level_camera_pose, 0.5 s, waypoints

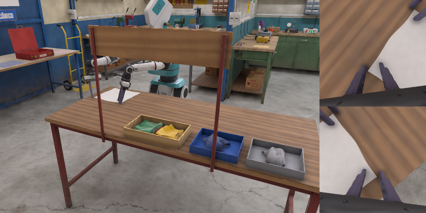R -519 707 1897, 12 95 -29, -95 2 -32, 42. L -307 707 1784, -30 95 -7, -30 -3 95, 41. Base. Camera 1523, 0 39 92, 100 0 0
R370677724512595471405502468042 L423677696470595493470497595041 B500500500

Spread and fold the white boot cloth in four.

R371678724512595471405502468027 L423677697470595494469496595027
